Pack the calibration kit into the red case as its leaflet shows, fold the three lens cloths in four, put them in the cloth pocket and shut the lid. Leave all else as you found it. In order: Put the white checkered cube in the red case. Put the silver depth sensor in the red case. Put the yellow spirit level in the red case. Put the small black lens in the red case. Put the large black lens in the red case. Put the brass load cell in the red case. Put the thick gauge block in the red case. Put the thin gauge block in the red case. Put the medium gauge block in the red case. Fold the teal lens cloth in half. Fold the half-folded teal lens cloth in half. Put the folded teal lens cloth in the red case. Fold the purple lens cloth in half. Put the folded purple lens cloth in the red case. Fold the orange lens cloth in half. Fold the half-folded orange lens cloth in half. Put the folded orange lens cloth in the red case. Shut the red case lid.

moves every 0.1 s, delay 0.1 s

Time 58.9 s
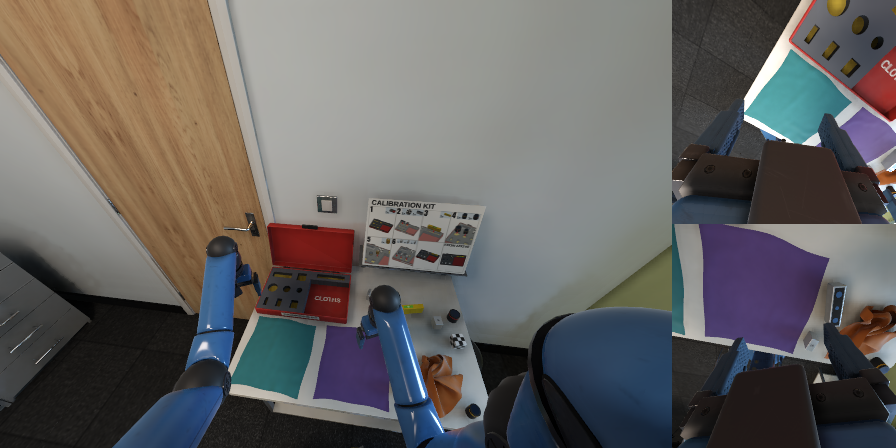C540 R529693333500600500596500529094e545659258 L419676362500600500596500529094e432636286 E483540

hold
E498510
E493535
E487566
E483587
E483587
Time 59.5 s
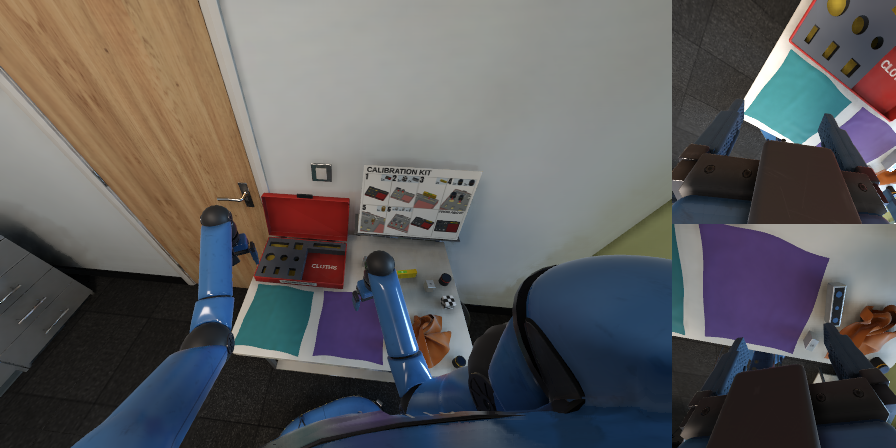C553 R524688337500600500594500533094e543655263 L413672361500600500594500533094e429631285 E481553

E487565
hold
hold
hold
hold
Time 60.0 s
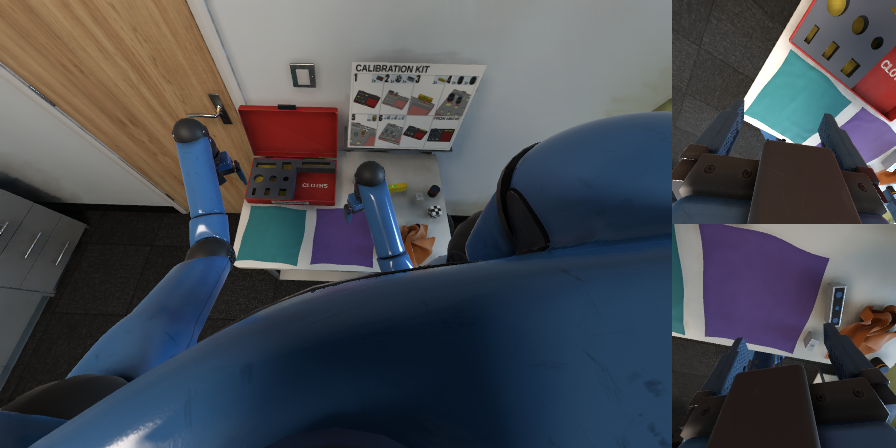C566 R519684341500600500593500538094e542651269 L407668361500600500593500538094e427628285 E478566

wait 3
B502502500
B506507500
B512514500
B519520500
B524525500
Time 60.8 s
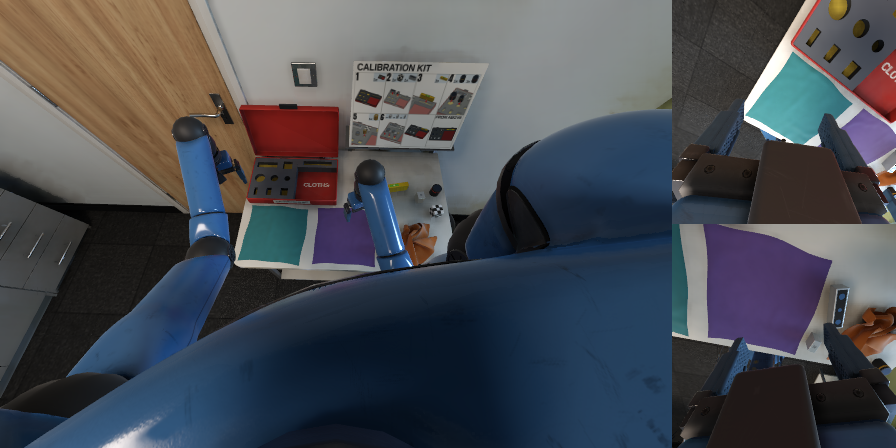C566 R518684342499600500593501538094e538651270 L406667361500600500593500538094e423628287 E478566

B527530500
B530533500
B532535500
B532535500
B530533499
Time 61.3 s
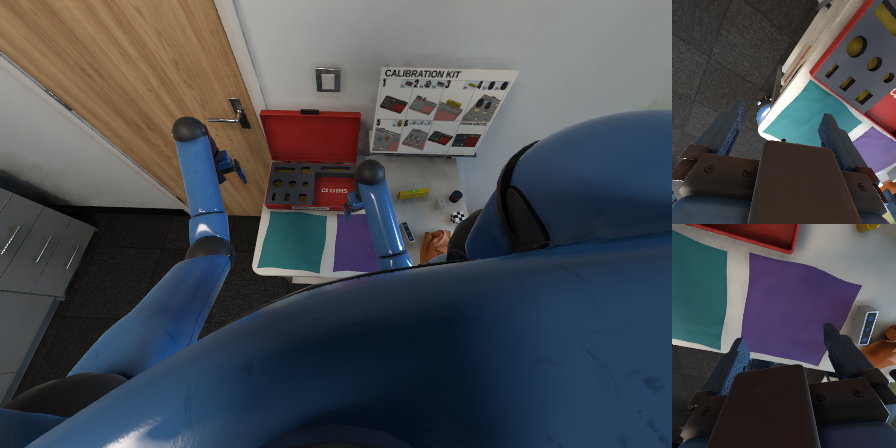C566 R519684341500600500593500538094e539651270 L407668361500600500593500538094e424628286 E478566

B528530500
B525527500
B521523500
B515516500
B509509500
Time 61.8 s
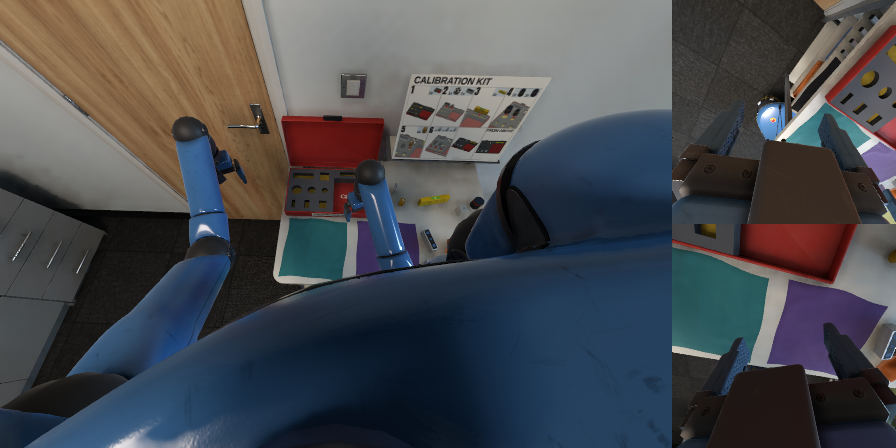C566 R520684341500600500593500538094e542651269 L407668360500600500593500538094e427627285 E478566

hold
hold
hold
hold
hold
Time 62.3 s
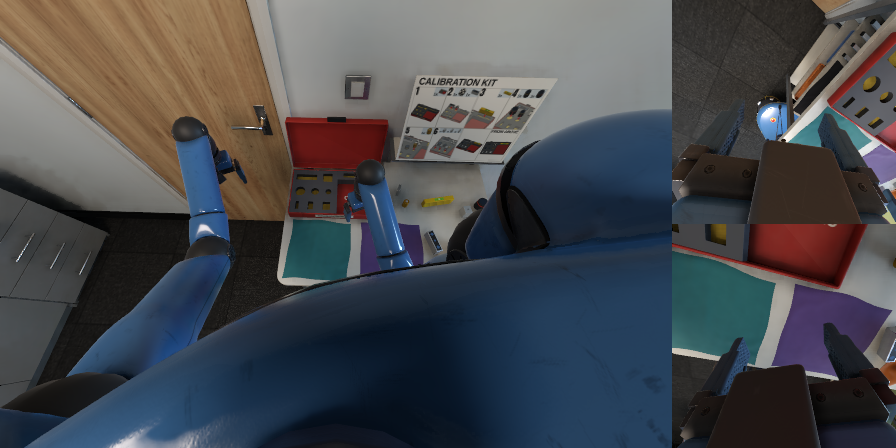C566 R519684342500600500593500538094e541651269 L406668361500600500593500538094e426628286 E478566

hold
hold
hold
hold
hold
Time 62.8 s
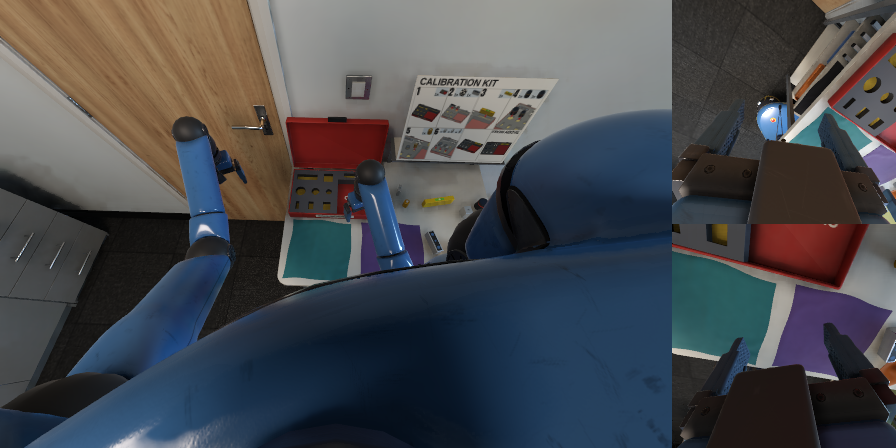C566 R519684341500600500593500538094e542651269 L407668361500600500593500538094e427628285 E478566

R505499501500502500472
R510499503500504500500
R514499504500506500500
R518499505500507500500
R522499506501508500500
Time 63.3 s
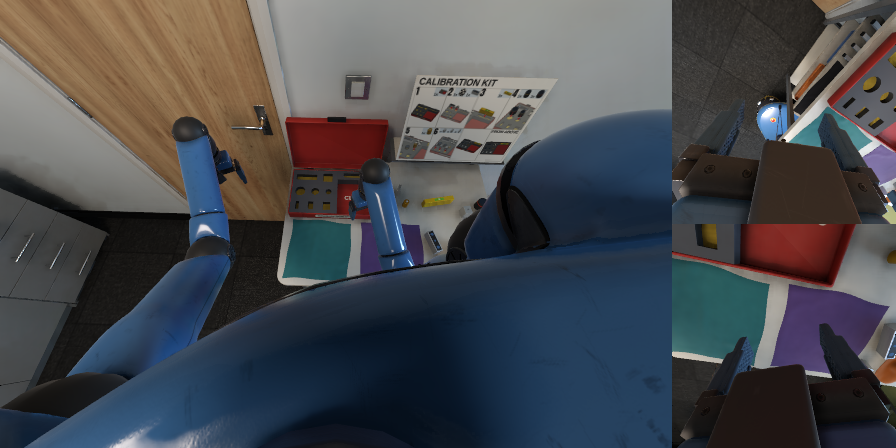C566 R524684343500600500595500531070e542651269 L407668361500600500593500538094e427628285 E478566

R523499505501509500500
R514499503
R504500501
hold
hold
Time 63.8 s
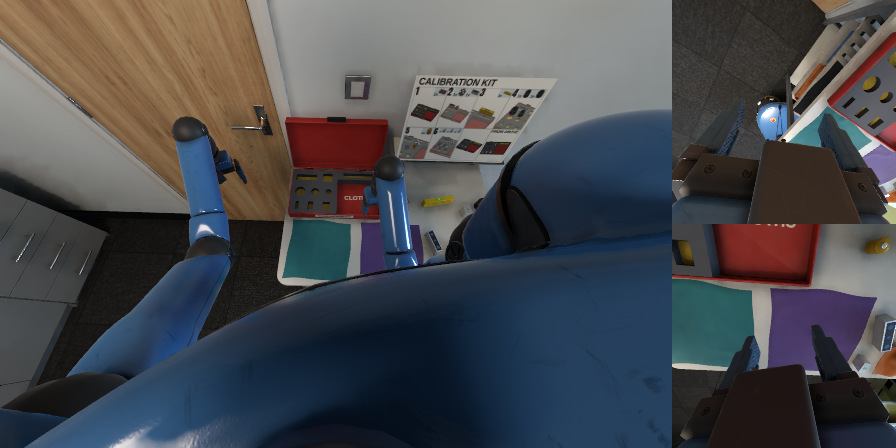C566 R531684345499600501598500522066e542651269 L407668361500600500593500538094e427627285 E478566

hold
hold
R505499501501502500500
R510499503502504500500
R514500504502505500500
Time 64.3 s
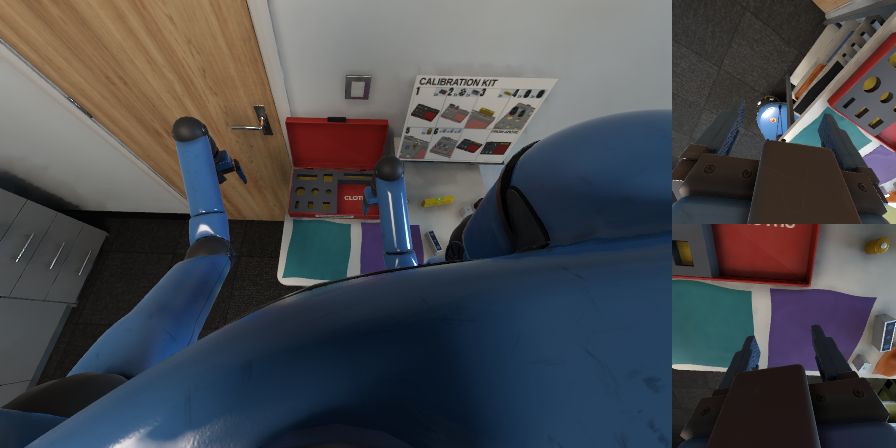C566 R533684345500600502598500520066e542651269 L407668361500600500593500538094e427627285 E478566

R517500505502506500500
R521500506502508500500
R526500507501510500500
R530499508500511500500
R534499509500512500500
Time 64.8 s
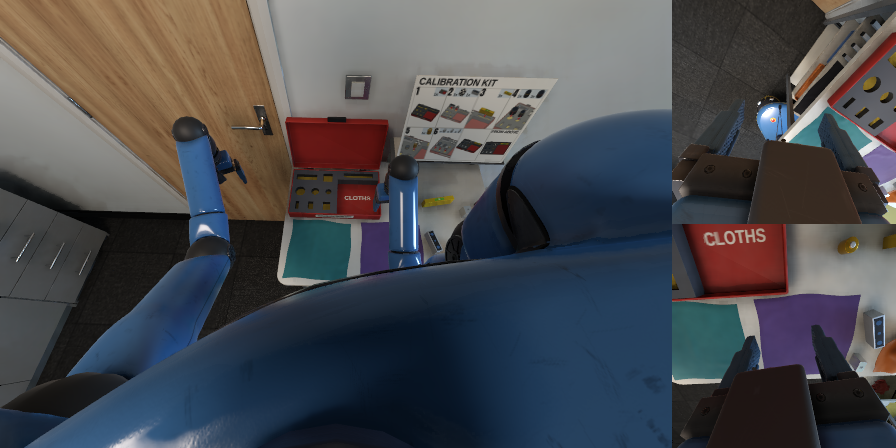C566 R545684349500600505600500505066e543651271 L407668361500600500593500538094e427628286 E478566

R538499509500513499500
R541499509500515499500
R544499508500516500500
R546499507500516500500
R547498505500516499500
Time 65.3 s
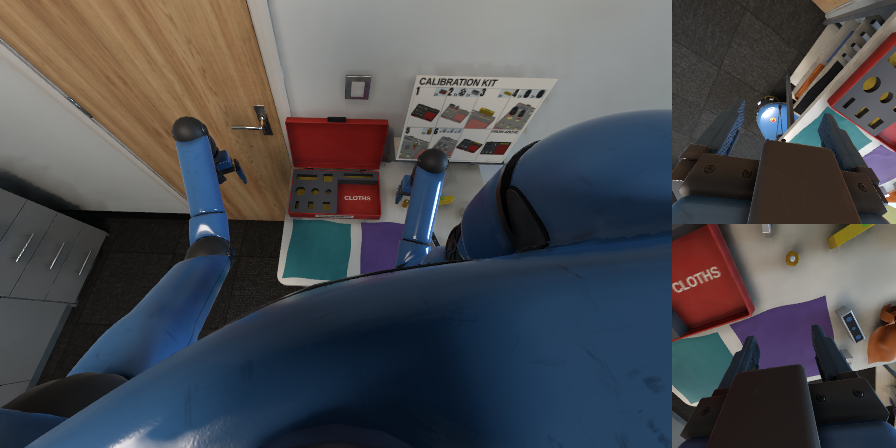C566 R567683353500600505597501477066e547650279 L407668361500600500593500538094e427628285 E478566

R547498504500516499500
R546497502500516499500
R545497501499517500500
R542497500499517500500
R539497498499517500500
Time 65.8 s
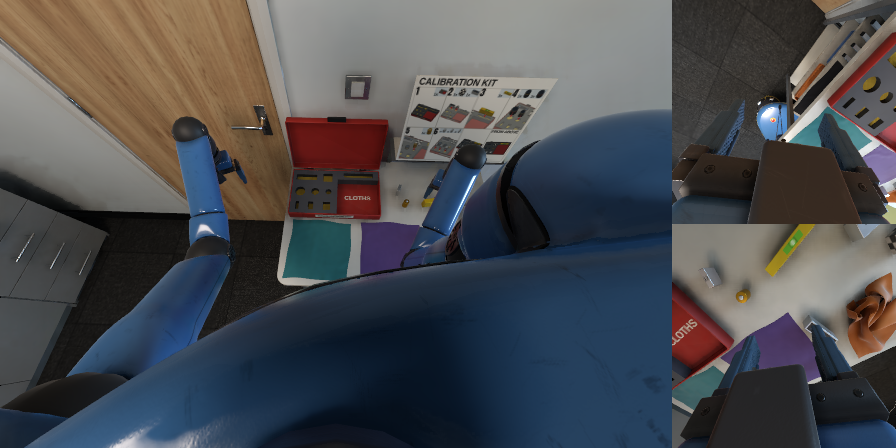C566 R592682355501600503585500448066e555648288 L407668361500600500593500538094e427628285 E478566

R537497497499517500500
R537497496500516500500
R538497495499516500500
R538497495499517501500
R538496494499517501500
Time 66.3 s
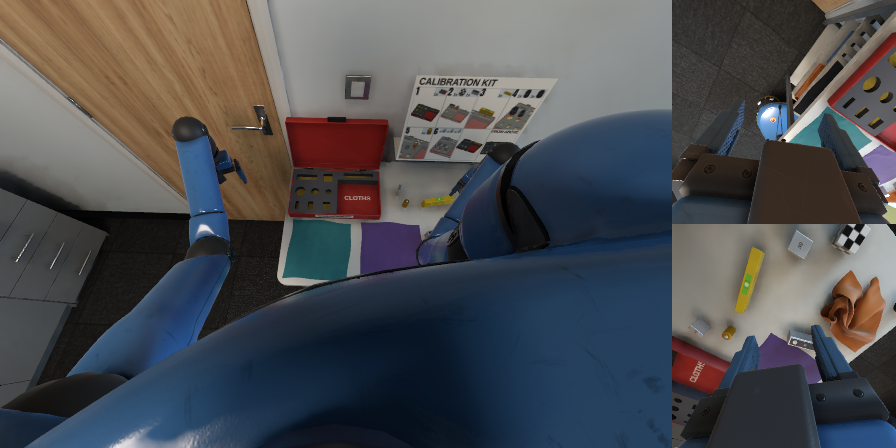C566 R613681353501600501565500424066e566644294 L407668361500600500593500538094e427628285 E478566

R538496493499517500500
R537496493500516500500
R536496492500515500500
R533496492500514500500
R530496493500513499500
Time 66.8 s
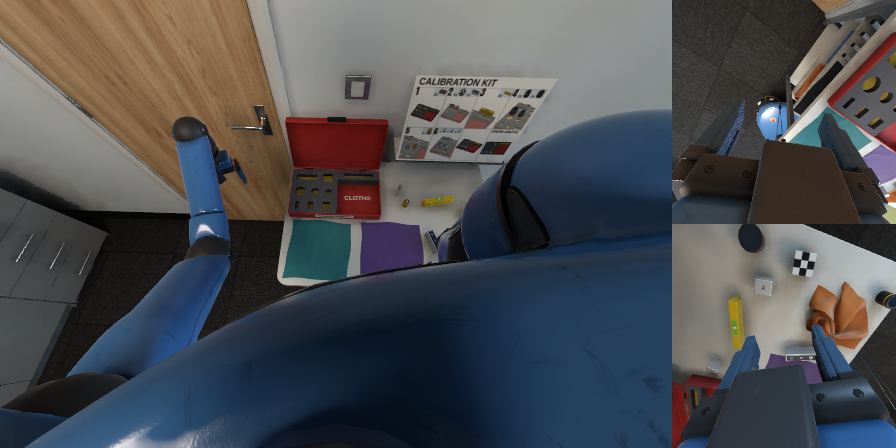C566 R634679349500600500538500407066e578638297 L407668361500600500593500538094e427628285 E478566

R527496493500511499500
R524497494500510500500
R520498495500509500500
R518498496500508499500
R515498496500506499500
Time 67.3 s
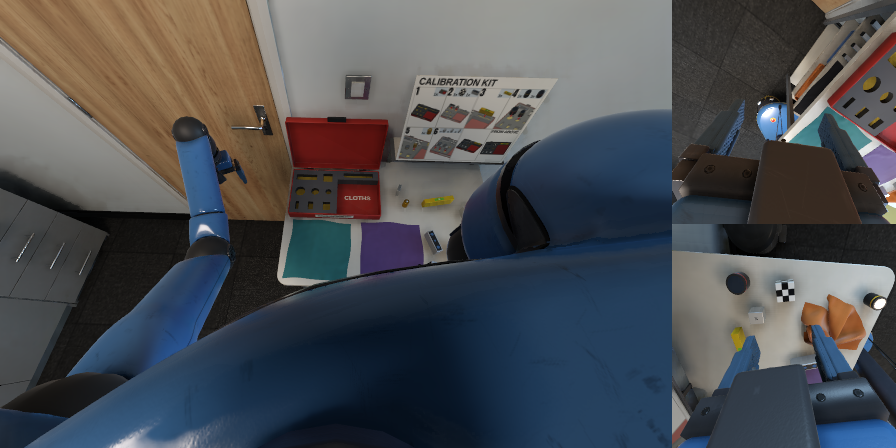C566 R647678346500600500519500402066e586634299 L407668361500600500593500538094e427628285 E478566

R511498497500505500500
R506499498
hold
hold
hold
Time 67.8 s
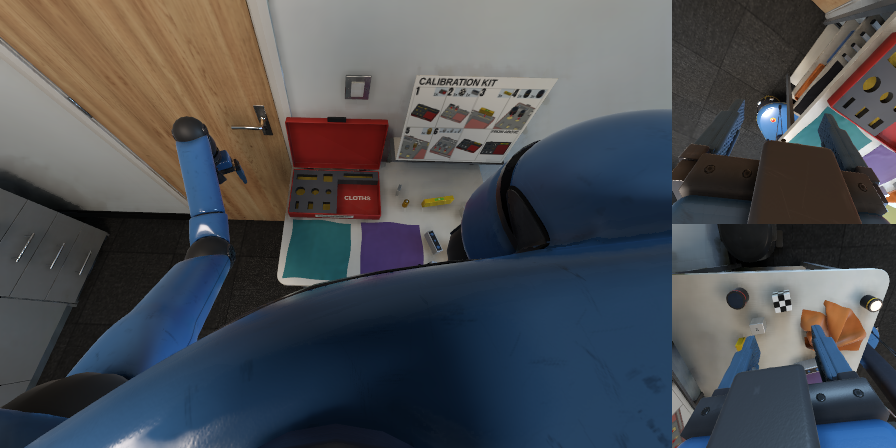C566 R652677345500600500513500401066e588632299 L407668361500600500593500538094e427627285 E478566

hold
hold
R500503500e500504500 L500503499e500504500
R500510500e500511500 L500510499e500510500
R500517500e500517500 L500517500e500517500
R500522500e499521500 L500522500e500520500
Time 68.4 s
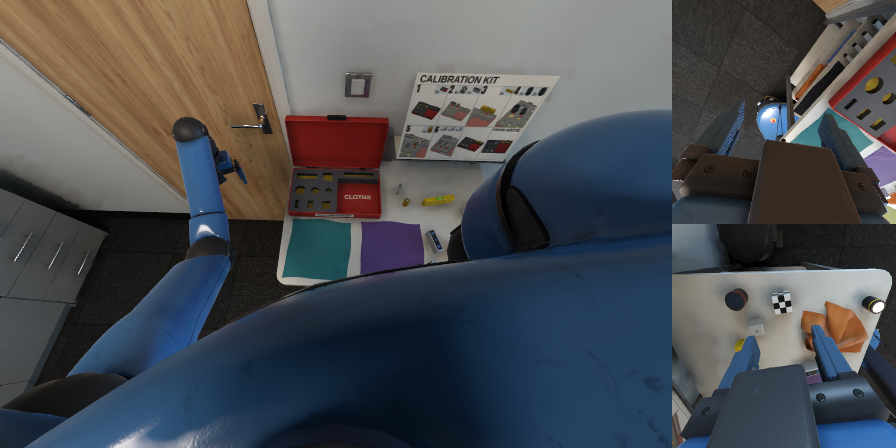C566 R652678345500600500513500401066e588632299 L407668361500600500593500538094e427628285 E478566

R500526500e499522499 L500526500e500522499
R500524500e499521500 L500524500e500521499
R500520500e500520500 L500520500e500520500
R500518500e500520500 L500518500e500520500
R499520500e499521500 L500520499e500521500
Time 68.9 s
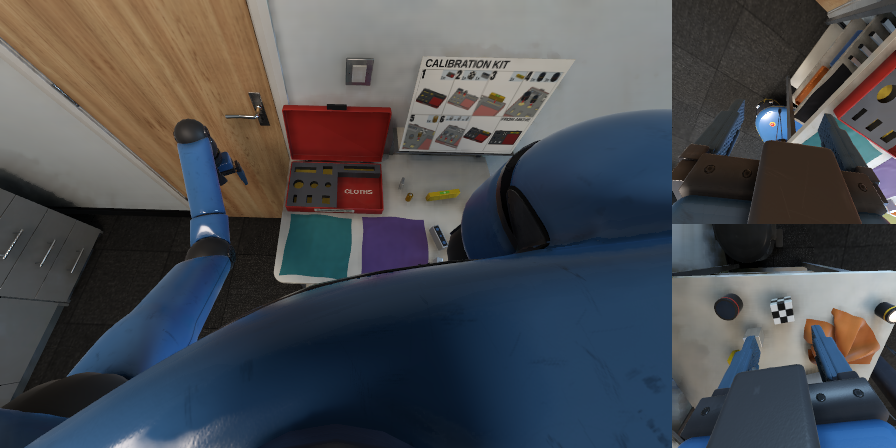C566 R652679345500600500513500401066e588632299 L407670361500600500593500538094e427628285 E478566

R500520500e500521500 L500520500e500521500
R500519500e500521500 L500520500e500521500
R500520499e500521500 L500520500e500521500
R500521499e500521500 L500521500e500521500
R500519500e500521500 L500519499e500520500
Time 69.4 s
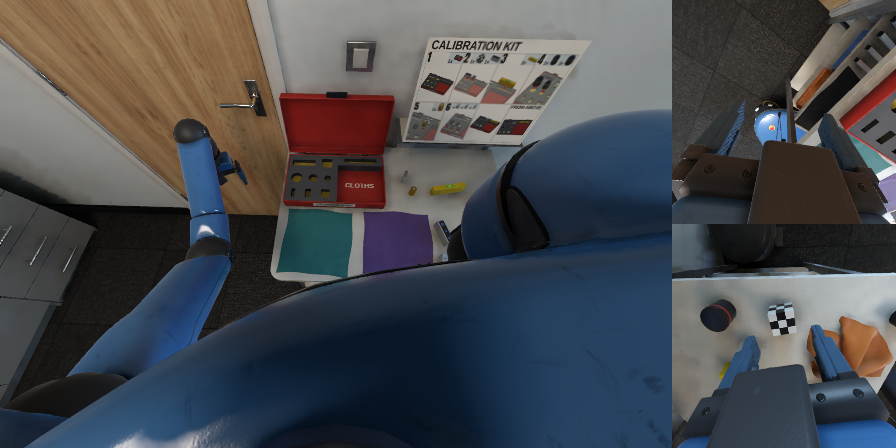C566 R652679345500600500513500401066e587632299 L407670361500600500593500538094e427628285 E478566

R500513500e501519501 L500512499e500519501
R500505500 L500505500
hold
hold
L500501499
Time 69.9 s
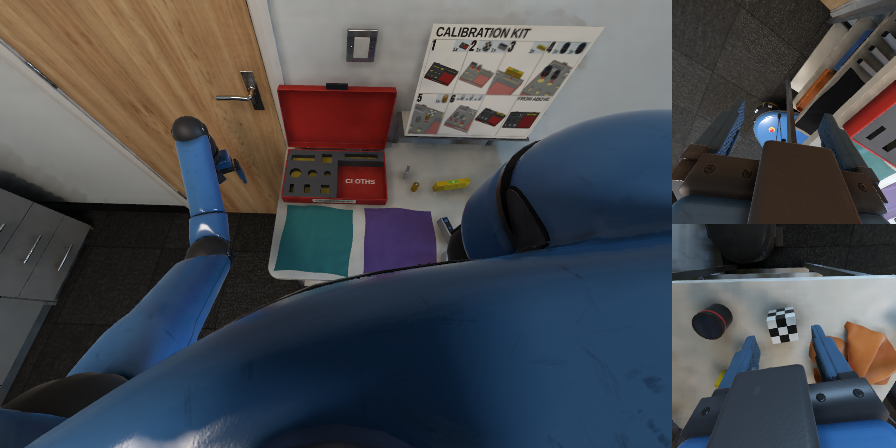C566 R652677345500600500513500401066e588632299 L407668361500600500593500538094e427627285 E478566

hold
R500501500
R500505500
R499511501
R499517501
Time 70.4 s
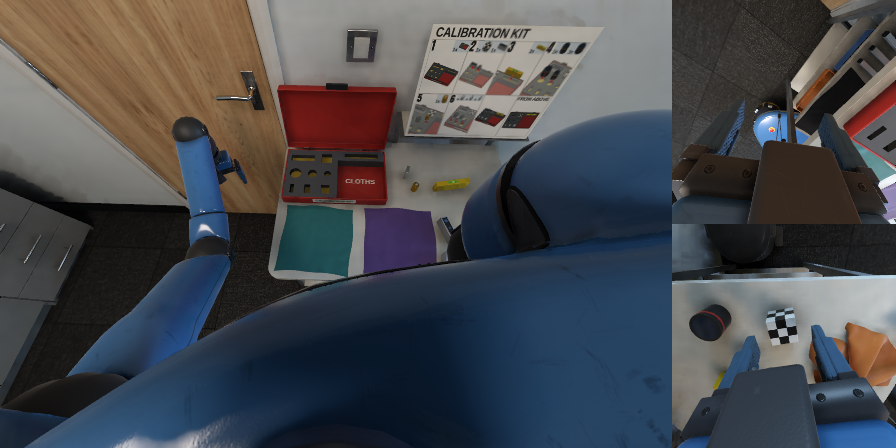C566 R652679345500600500513500401066e588632299 L407668361500600500593500538094e427628285 E478566

R499521501
R499520500
R499516500
R500510500
hold
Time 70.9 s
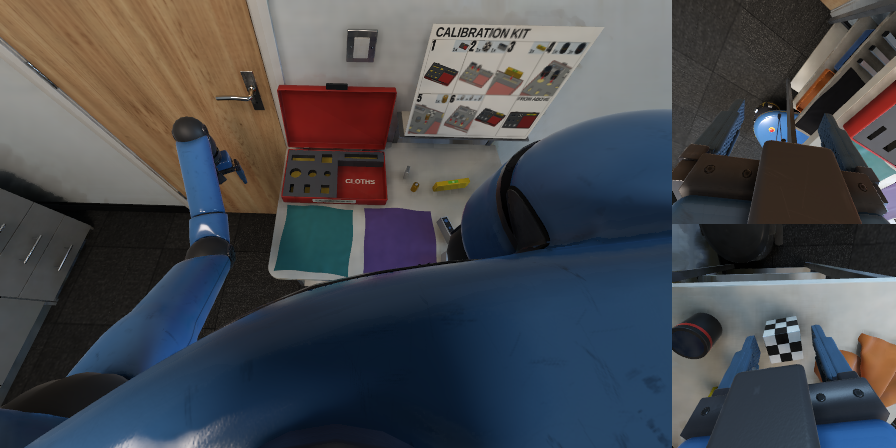C566 R651689345500600500513500401066e587633299 L407668361500600500593500538094e427628285 E478566

hold
hold
hold
R500500500500500500465
hold
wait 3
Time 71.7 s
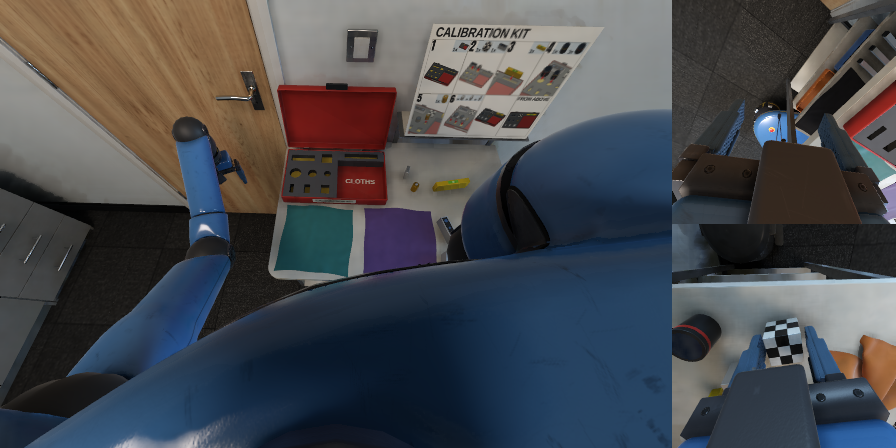C566 R651689345500600500513500401040e587633299 L407668361500600500593500538094e427628285 E478566

hold
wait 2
R500494500
R499488500
R500484500
R500483499
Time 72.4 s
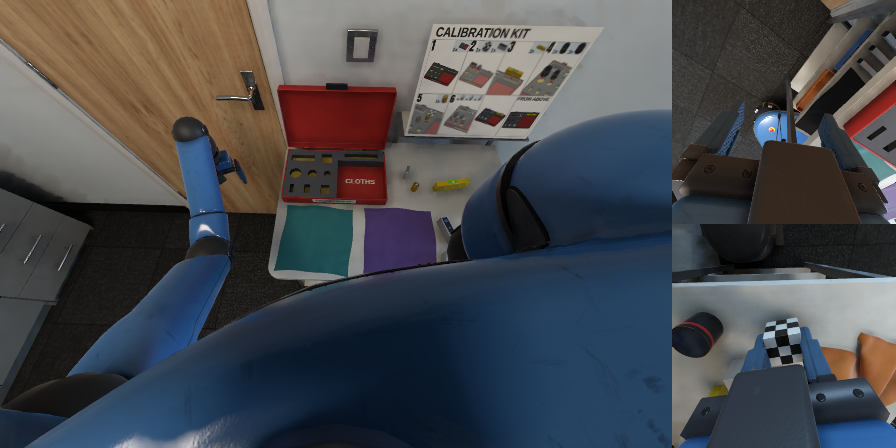C566 R651686345500600500513500401039e587633299 L407668361500600500593500538094e427628285 E478566

R499480500
R496477502501500499500
R492476505
R487479507501499499500
R483484509501496499500
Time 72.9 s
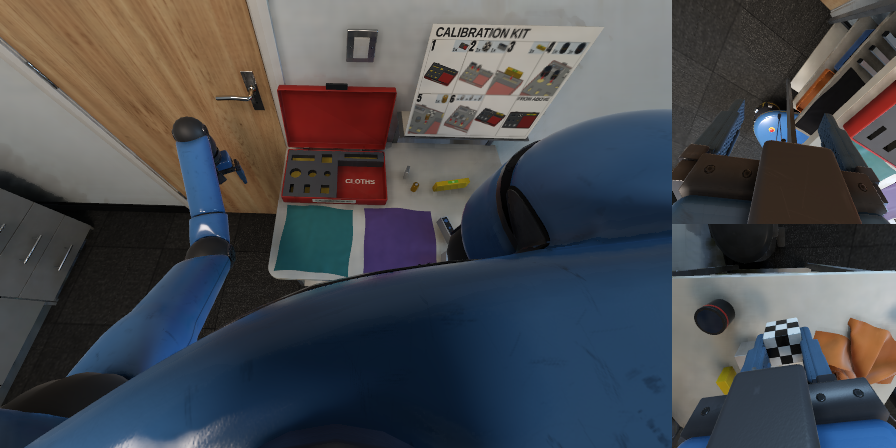C566 R648674347501600501513501401039e585634299 L407668361500600500593500538094e427628285 E478566

R480490510501492498500
R475494514502490498500
R469497517502489498500
R464499520502488498500
R461500521502488498500
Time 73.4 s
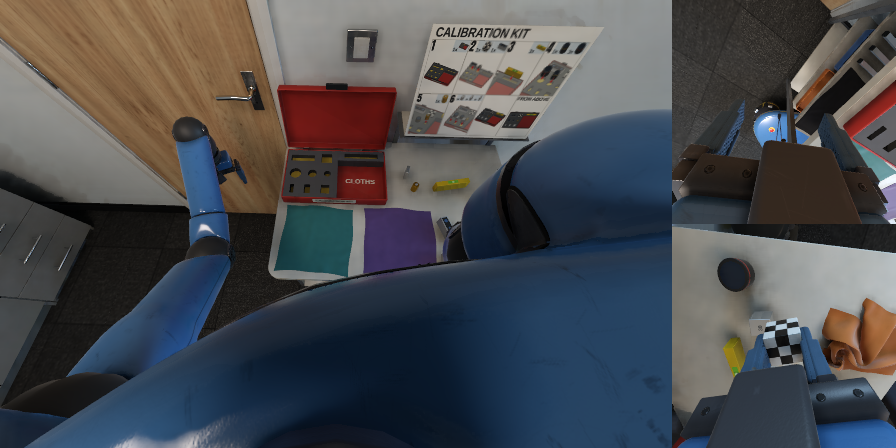C566 R634670355505600505530503405039e576638300 L407668361500600500593500538094e427628285 E478566

R459499522502488499500
R458499523502488499500
R457499522501487499500
R456499522501487500500
R456500521501488500500
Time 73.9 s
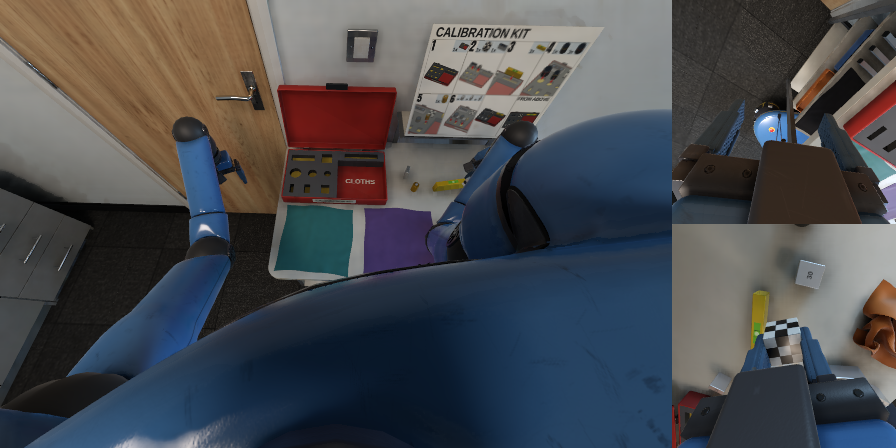C566 R614670366507599509550504413039e567641300 L407668361500600500593500538094e427628285 E478566

R456499520501488500500
R455499519500488500500
R455499518500488501500
R454499517500489501500
R454499516500489500500
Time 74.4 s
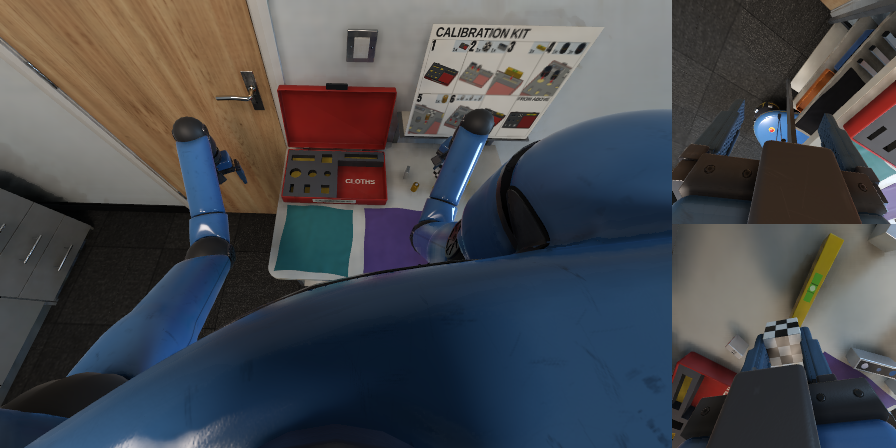C566 R586670378504599511570505429039e556642303 L407668361500600500593500538094e427628285 E478566

R454500515500489500500
R454500514500489501500
R454499514500489501500
R453499514500489501500
R453499513500489500500
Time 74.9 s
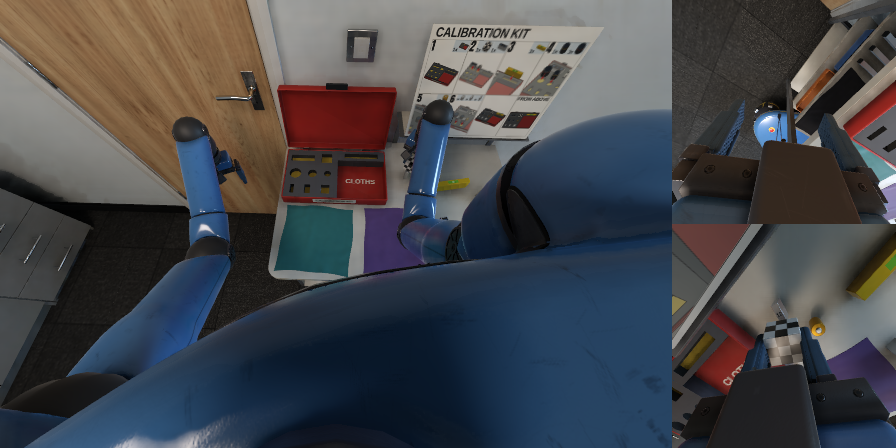C566 R561670386502599511583505445039e548641307 L407668361500600500593500538094e427628285 E478566

R453499512499489500500
R453499511498489501500
R453499510498490501500
R452499510498490500500
R452499510497490500500
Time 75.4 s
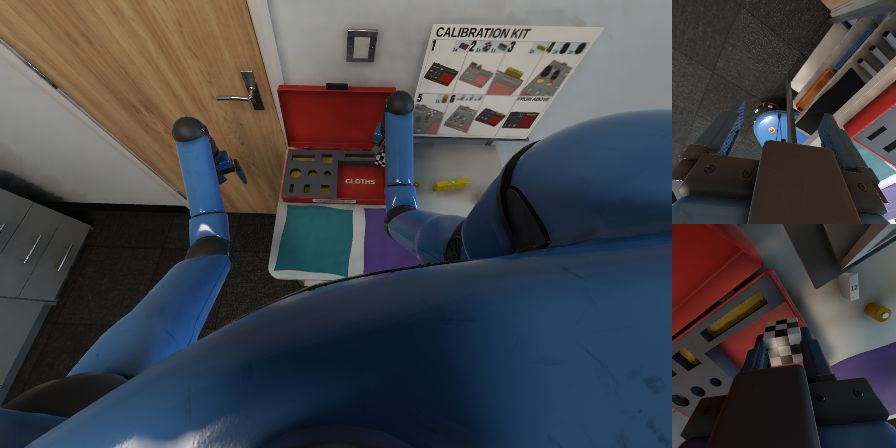C566 R534670392500600508593503463039e538638314 L407668361500600500593500538094e427628285 E478566

R455499509497490500500
R457499509497491500500
R459499509497491500500
R461499508498491499500
R464499507499492500500
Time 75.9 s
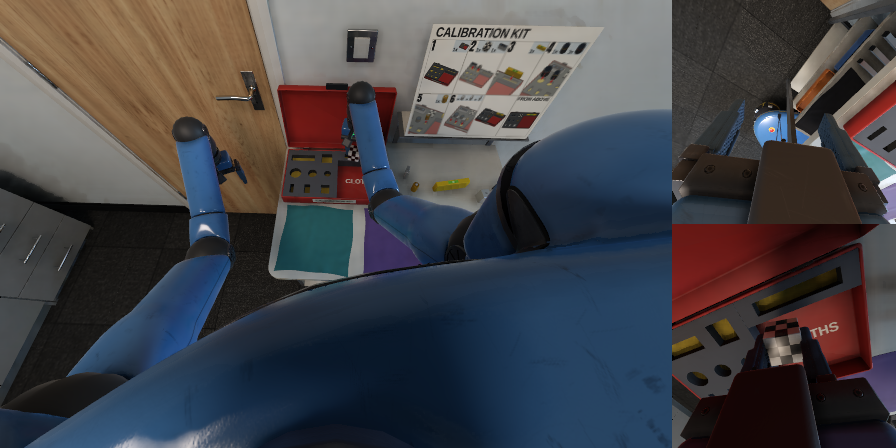C566 R510670398500600502598500480039e528630322 L407668361500600500593500538094e427628285 E478566

R467499507500493500500
R470499506500493500500
R473499506500493500500
R477501505500495500500
R482505504500496501500
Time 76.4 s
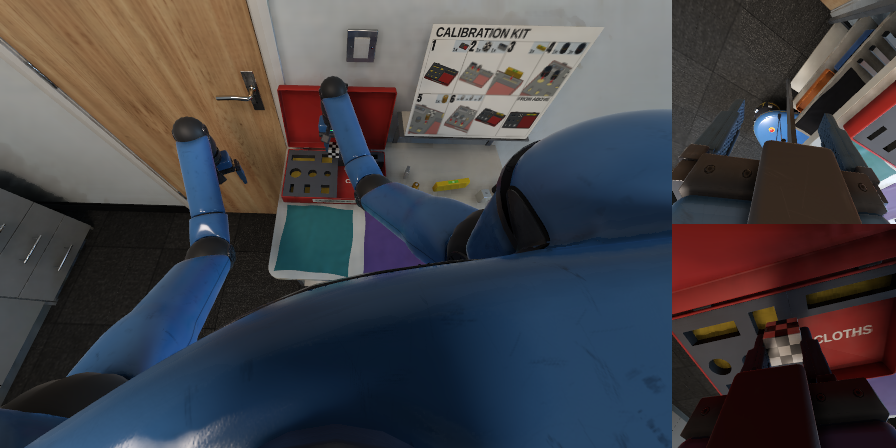C566 R493670401501600501600499494039e520624328 L407668361500600500593500538094e427628285 E478566

R488509503
R492512502
R495513501
R498511500
R500506500
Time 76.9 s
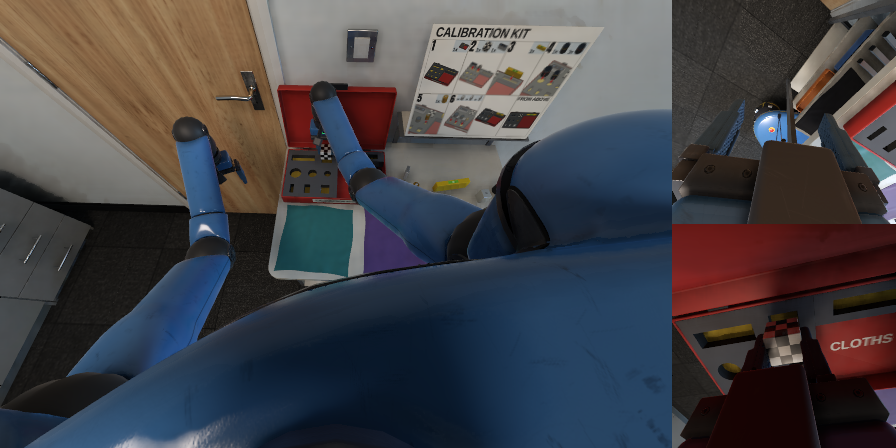C566 R488676403500600500600500496039e518622329 L407668361500600500593500538094e427628285 E478566

hold
hold
hold
hold
R501501499500499499500
R502503500
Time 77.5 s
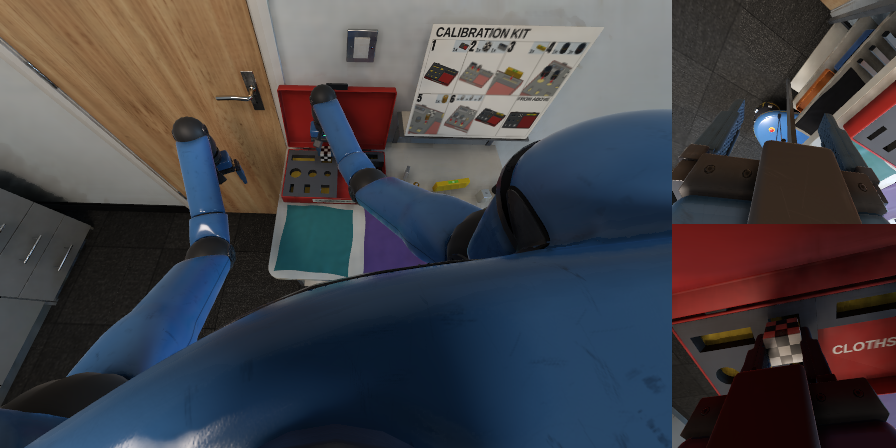C566 R488677403500600501600500497039e518622328 L407668361500600500593500538094e427628285 E478566

R502503500
R501502500
hold
hold
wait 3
R500501500
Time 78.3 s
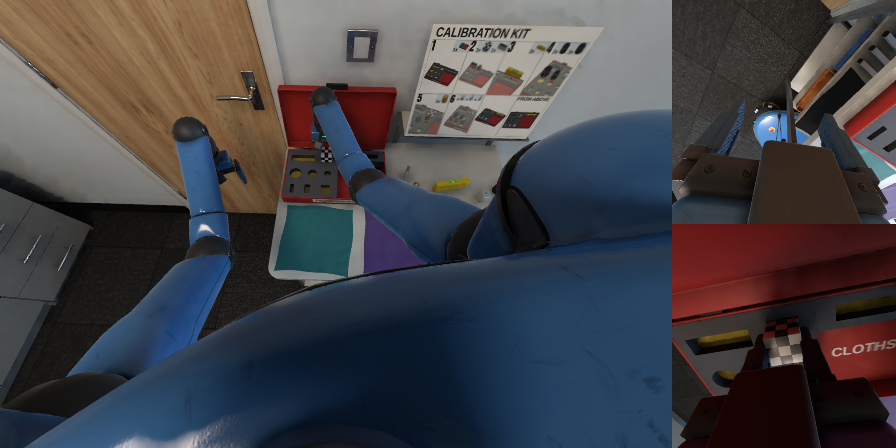C566 R488679403501600501600499497039e518622328 L407668361500600500593500538094e427628285 E478566

R500503500
R500503500
R500503500
R500504500
R500504500
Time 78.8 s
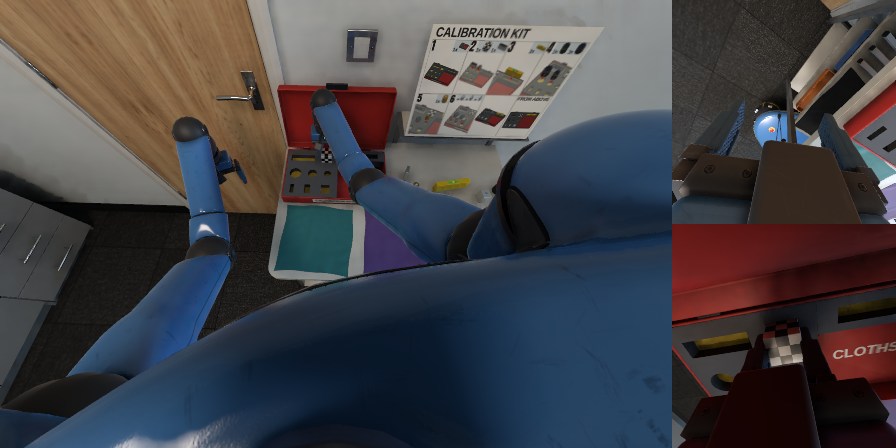C566 R488681403501600501600499497039e518622329 L407668361500600500593500538094e427628285 E478566

R500504499
R500503499
R501503500
R501503500
R500503500
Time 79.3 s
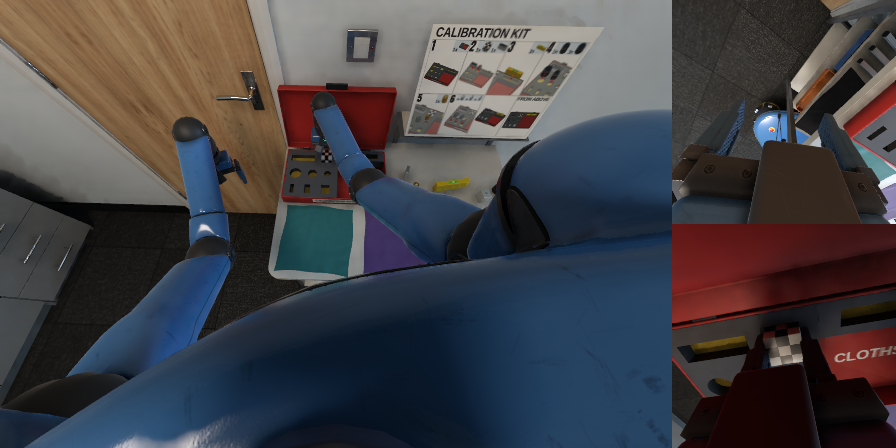C566 R488683403501600501600499497039e518622329 L407668361500600500593500538094e427628285 E478566

hold
R500501500
R500501499
R500502499
hold
R500500500
hold
